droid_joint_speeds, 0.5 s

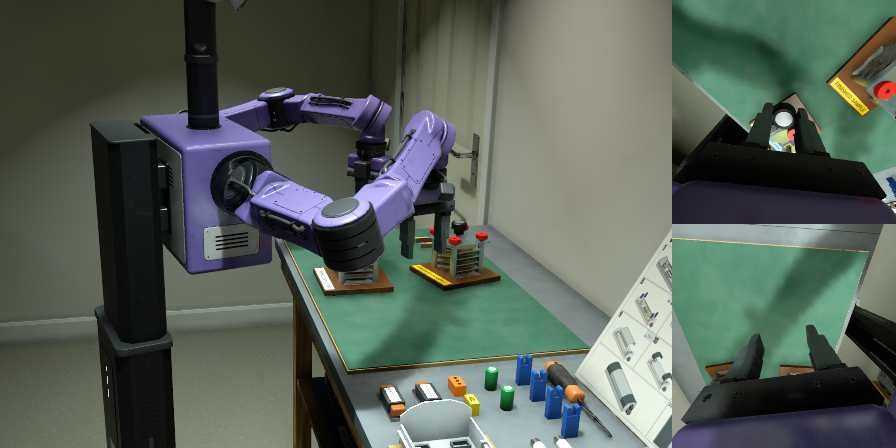R joints 150 90 49 131 -30 -131 0, 357 -339 177, 0 0 -100, -100 0 0, 60. L joints 99 23 92 103 -43 -115 -32, 432 8 150, 0 0 -100, 50 -87 0, 32. Torso joints 732. Base. Camera -423 -1548 673, 42 85 -30, 90 -44 2

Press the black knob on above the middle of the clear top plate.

[0.00, -0.01, 0.00, 0.00, 0.00, 0.01, 0.00, 0.36, 0.17, -0.36, -0.04, 0.02, 0.07, 0.17, 0.54, 0.77, -0.001, 0.000, 0.000, 0.000]
